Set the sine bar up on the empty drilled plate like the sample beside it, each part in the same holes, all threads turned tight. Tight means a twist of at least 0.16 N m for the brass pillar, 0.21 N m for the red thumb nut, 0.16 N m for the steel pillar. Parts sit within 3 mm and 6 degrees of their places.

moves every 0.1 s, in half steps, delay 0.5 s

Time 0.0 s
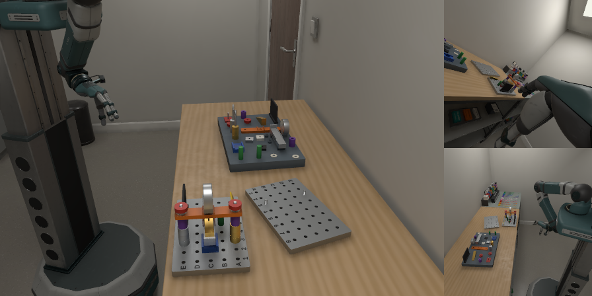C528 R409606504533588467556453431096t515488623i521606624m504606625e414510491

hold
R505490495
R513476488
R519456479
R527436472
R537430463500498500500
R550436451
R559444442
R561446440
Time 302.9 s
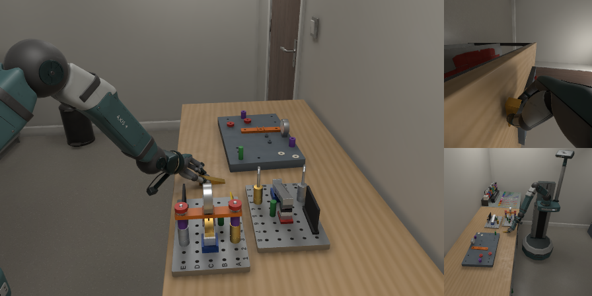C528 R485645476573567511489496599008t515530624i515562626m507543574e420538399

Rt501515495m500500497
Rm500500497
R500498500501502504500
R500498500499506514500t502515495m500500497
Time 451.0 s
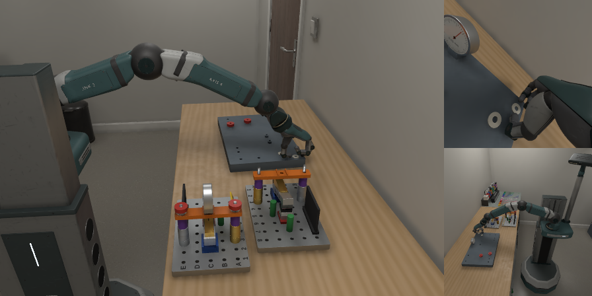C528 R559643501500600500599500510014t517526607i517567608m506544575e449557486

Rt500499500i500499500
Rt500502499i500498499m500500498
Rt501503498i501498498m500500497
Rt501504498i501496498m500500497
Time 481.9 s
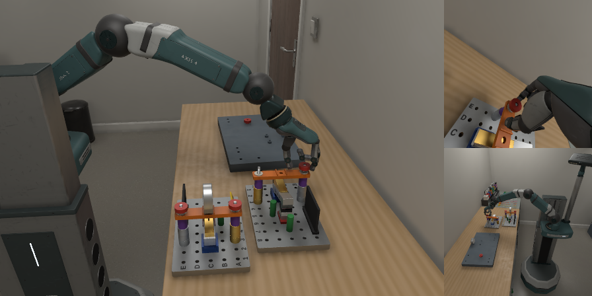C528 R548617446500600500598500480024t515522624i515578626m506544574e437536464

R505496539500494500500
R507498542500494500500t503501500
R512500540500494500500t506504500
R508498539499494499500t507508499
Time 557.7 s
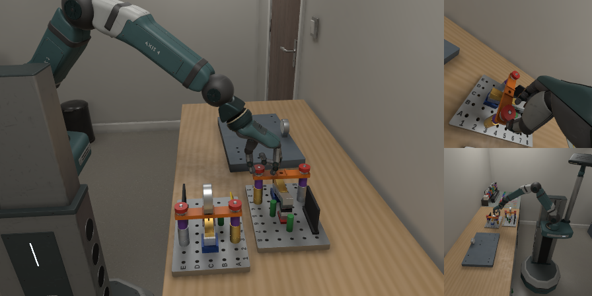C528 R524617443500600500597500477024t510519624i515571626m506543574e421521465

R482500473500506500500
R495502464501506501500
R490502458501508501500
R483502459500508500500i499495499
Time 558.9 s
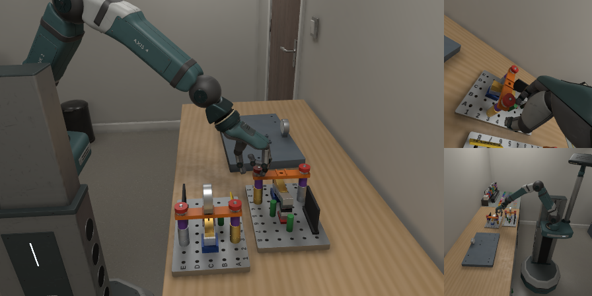C528 R519617440501600500596499473020t515522624i515571625m506543574e418518464

R509500537501494499500t507508499
R479500527t505509499
R451498514500500500500t501503500
R456498493500502500500t499499500
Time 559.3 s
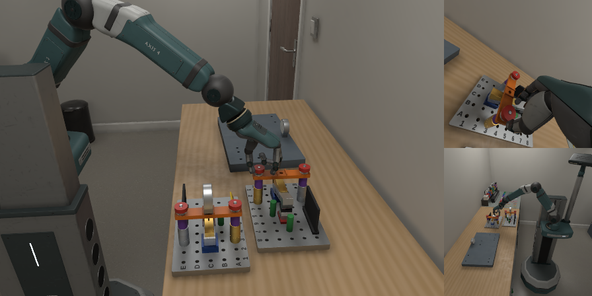C528 R524617443500600500597500477024t510518624i515571625m506543574e421520465

R482500473500506500500t498498500
R494502463500508500500
R490500458500508500500
R483500459501508501500
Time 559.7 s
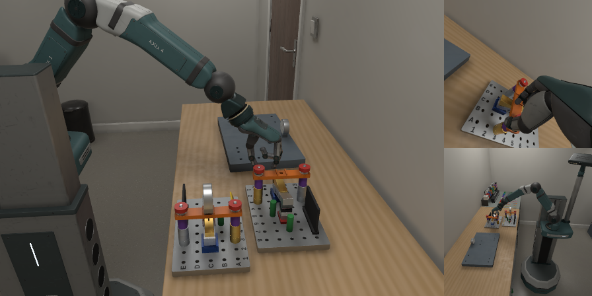C528 R524617450500600500598500480019t517523624i515571625m506543574e421519467

R482502465501506501500i500492499
R489500478499504501500i500492499
Ri500497500
Ri500501500
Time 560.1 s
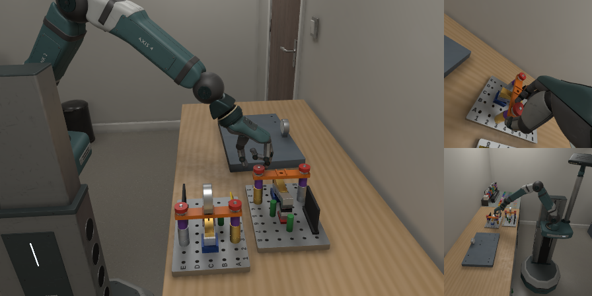C528 R519617447501600500597499478022t516522624i516575626m506543574e417517467

hold
R506500498i500501500
R529500490
R550500487500500500500
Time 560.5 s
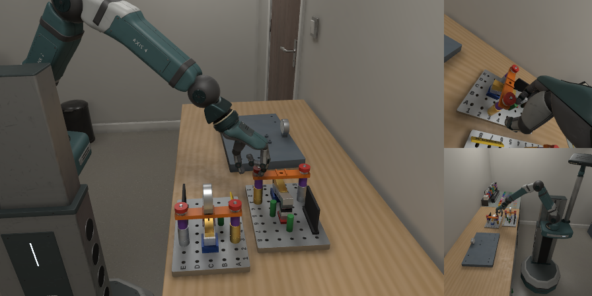C528 R516617441500600500596500473020t515522624i515571625m506543574e416517465

R542502505500498500500
R522502528500494500500
R508498539500492500500
R509498540500494500500
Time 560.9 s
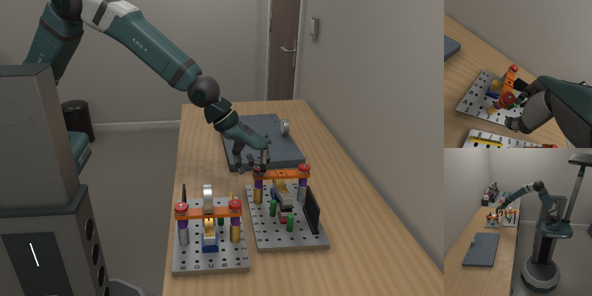C528 R517617440500600500596500473020t515522624i515571625m506543574e416517465

R513500539501494499500t506504500
R509500537500494497500t507507500
R479500527t505509500
R449500515t501504500
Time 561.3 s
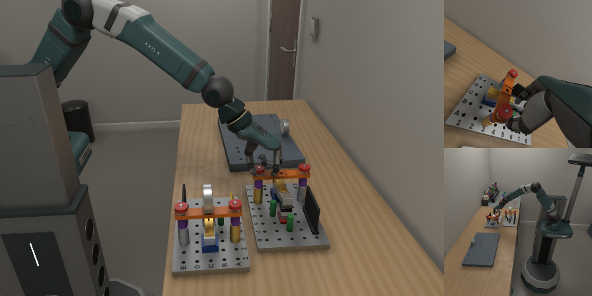C528 R524617441500600500597500475021t512521624i515572625m506543574e421521464

R458498495500502500500t499500500
R482498473501506501500t498498500
R495502464501508501500
R490502458501508501500
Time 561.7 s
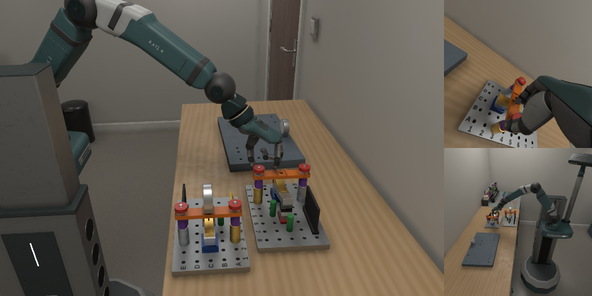C528 R526617449500600500598500480022t515520624i515572625m506543574e422520467

R483500459500506500500i499495500
R487502464500506500500i499492499
R517500471i500492499
R548500479i500497500
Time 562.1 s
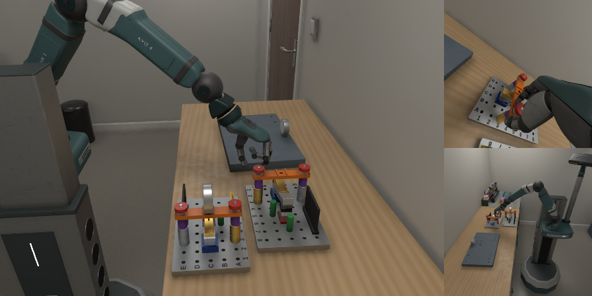C528 R519617449501600500598499479020t516523624i516573626m506543574e417517467

R544502501500498503500i500501500
R521500524500494500500
R508496539499492499500
R507498542500492500500
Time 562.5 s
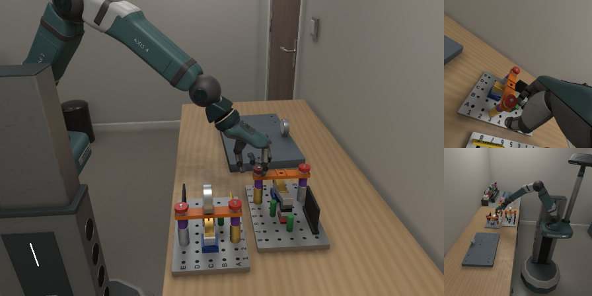C528 R517617441500600500596500474021t515522624i515573626m506543574e416517465

R513500542500494500500t506504500
R509500537501494499500t507508499
R479500527t505509499
R451500514500500500500t500503500
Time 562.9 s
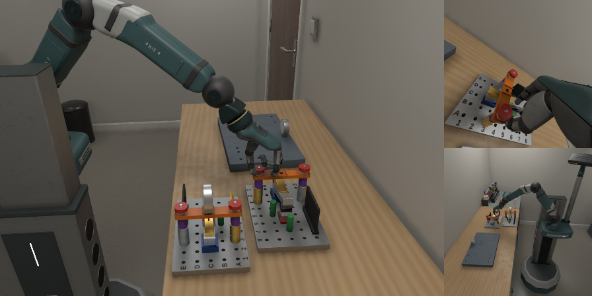C528 R524617441499600500597500475021t512521624i515571625m506543574e421521464

R456498493500504500500t498499500
R482498473500506500500
R495502464500506500500
R490502458500508500500
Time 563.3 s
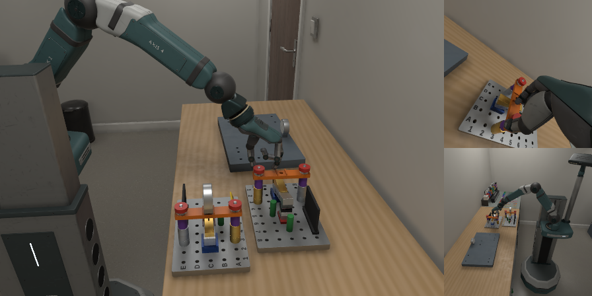C528 R526617449500600500598500480022t515521624i515571625m506543574e422520467

R481500458501508501500i499495500
R487500464501506501500
R519500470500504500500i501491499
R548500479i501497499
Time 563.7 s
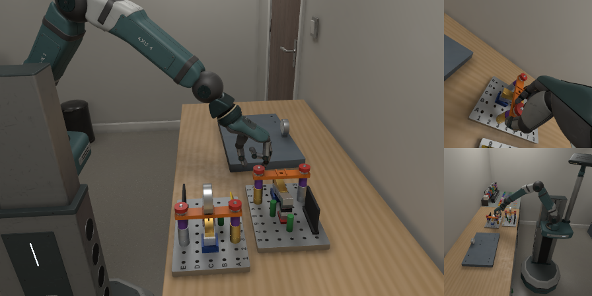C528 R519617449500600500598500479020t515523624i516573625m506543574e417517467

R544502501500496500500i500501500
R521500527500494500500
R508498539500492500500
R509498540500492500500t504501501
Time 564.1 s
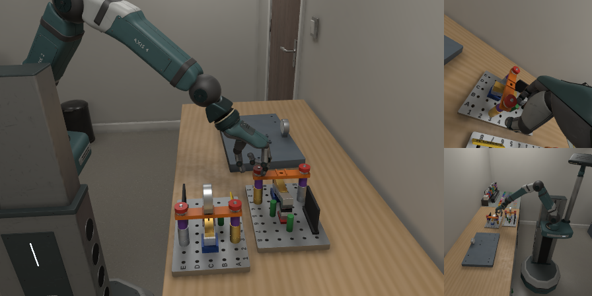C528 R517617441500600500596500474021t515522624i515573626m506543574e416517465

R515500541500494500500t507504501
R509500537501494499500t507508500
R479500527t505509499
R449500515t501503499
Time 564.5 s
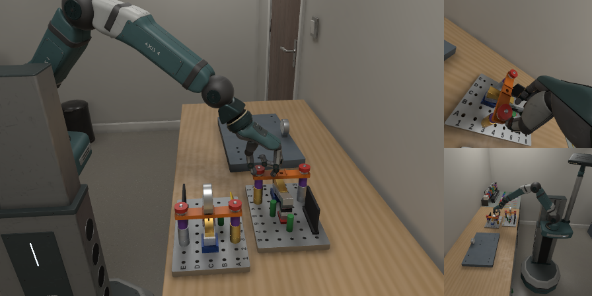C528 R524617441500600500597500475021t511521624i515571625m506543574e421520464

R456498493500502500500t499499500
R480498472500506500500t498498500
R494502463501508501500
R490502458501508501500
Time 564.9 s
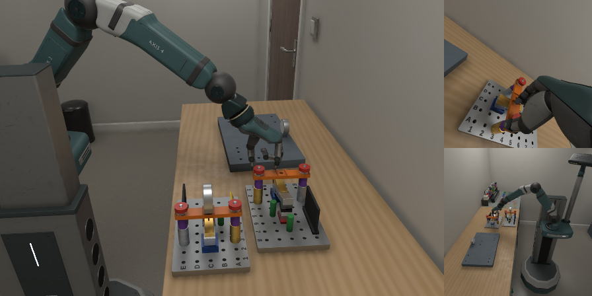C528 R526617449500600500598500480022t516520625i515571625m506543574e422521467

R483500459500508500500i499495499
R487502464500506500500i500492499
R519500470i501491499
R549500480i500497500
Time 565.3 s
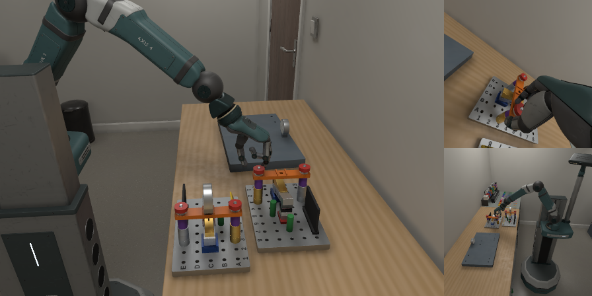C528 R519617449500600500598500479021t516523624i516573626m506543574e417517467

R544502501500498500500i500501500
R520500525500494500500
R508496539500492500500
R509498540500494500500
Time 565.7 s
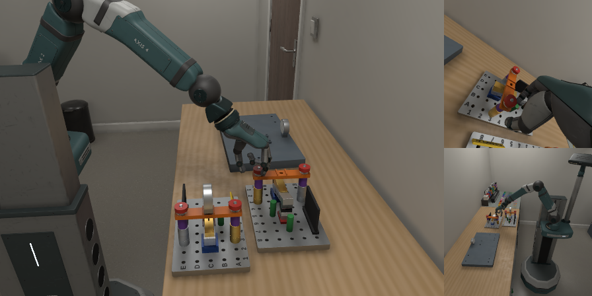C528 R517617441500600500596500474021t515522624i515573625m506543574e416517465

R515500541500494500500t506504500
R509500537500494500500t507508500
R479500527t505509499
R449500515t501503500
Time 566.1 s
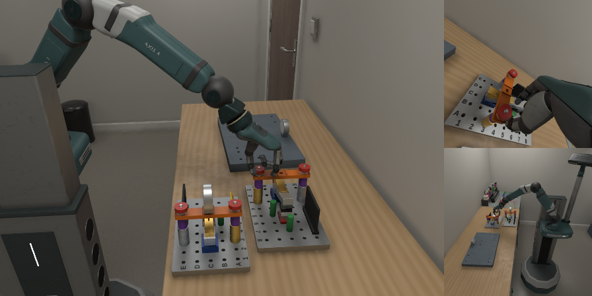C528 R524617441500600500597500475021t512521624i515571625m506543574e421520464

R456496493500504497500t499500500
R482498473500506500500
R495502464501506501500
R490502458500508500500t499499500
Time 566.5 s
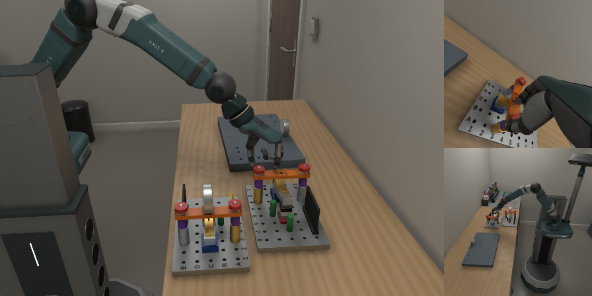C528 R526617449499600500598501480022t515520625i515571625m506543574e422521467

R483502459500508500500i499496500
R487502464501506501500i499492500
R519500470i500491499
R548498479i500497500
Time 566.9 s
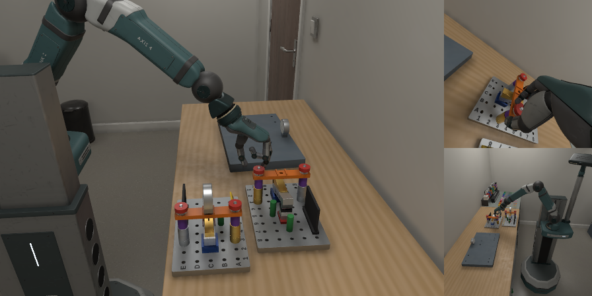C528 R519617449500600500598500479020t516523624i516573625m506543574e417517467

R542502503500498500500i500501500
R520502525500494500500
R506498537499492499500
R509498540499492499500
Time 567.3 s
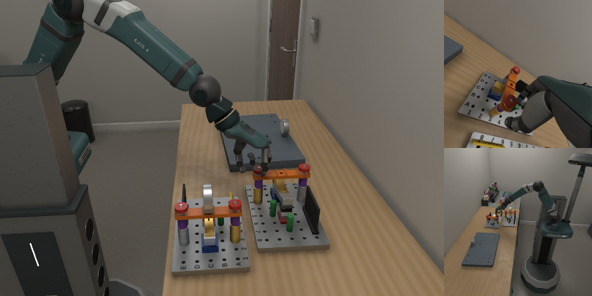C528 R517617441500600500596500474021t515522624i515573626m506543574e416517465

R515500541500494500500t505504500
R510500539500494500500t508508500
R480500529t506509499
R450500513t502504500
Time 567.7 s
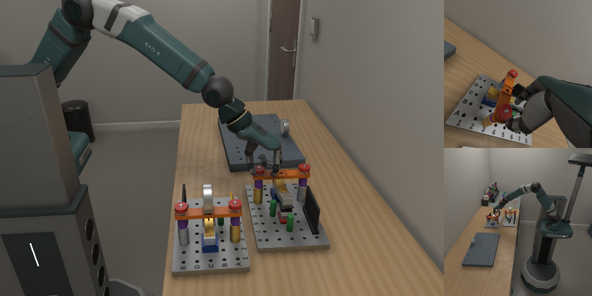C528 R524617441499600500597501475022t512520624i515571626m506543574e421520464

R455498492501504499500t499500500
R483500475500506500500t498498500
R510504469501506501500
R520506469
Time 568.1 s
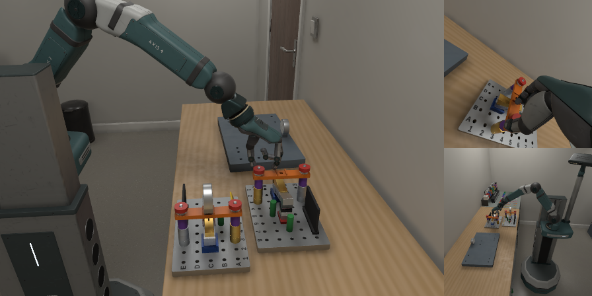C528 R526617449500600500598500480022t515520625i515571626m506543574e422521467

R513506475
hold
hold
hold
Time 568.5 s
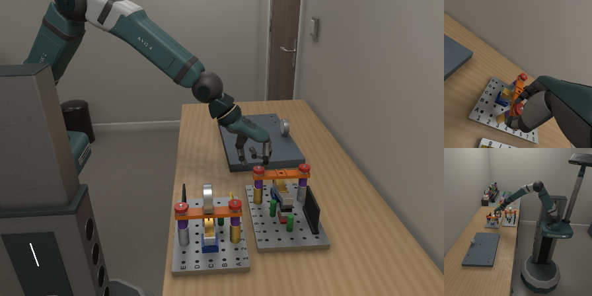C528 R519617449500600500598500479019t516523624i516571626m506543574e417517467

R500500497500500500500
hold
Rt499505500i500494500
hold
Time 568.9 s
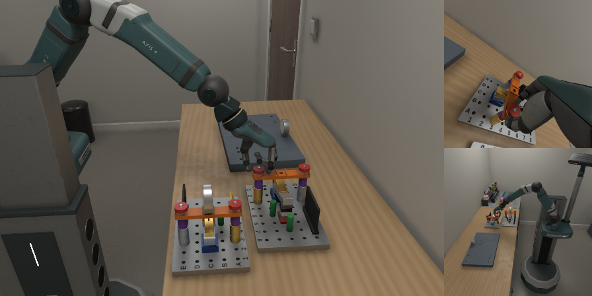C528 R522618445500600500597500477020t516522624i515572626m506543574e420519466

Rt500504500i500494500
Rt501500500i500498500
Rt501504499i501494498m500500499
Rt501509498i502490497m500500497
